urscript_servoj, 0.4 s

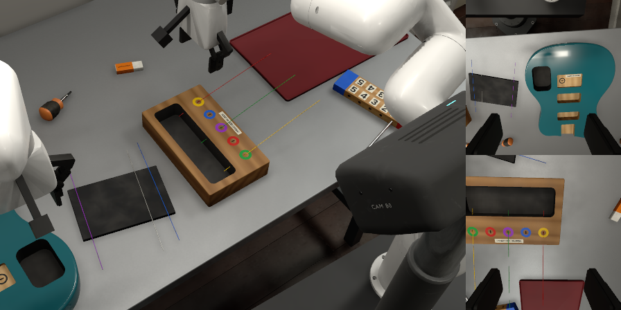R joints 53 14 -38 89 9 79 -81, 565 -144 199, 0 2 -100, 100 8 1, 89. L joints 58 -45 -28 119 -20 101 -147, 337 299 288, 0 0 -100, 0 100 0, 89. Camera -248 387 1164, 47 -37 -80, -54 -84 7
servoj([0.9163, 0.2436, -0.6613, 1.5585, 0.1651, 1.3839, -1.4105]) # right
rq_move(0) # right
servoj([1.0048, -0.7831, -0.4965, 2.0838, -0.3497, 1.7649, -2.5734]) # left
rq_move(0) # left

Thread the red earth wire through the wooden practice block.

servoj([0.9125, 0.2479, -0.6601, 1.5464, 0.1666, 1.3963, -1.4116]) # right
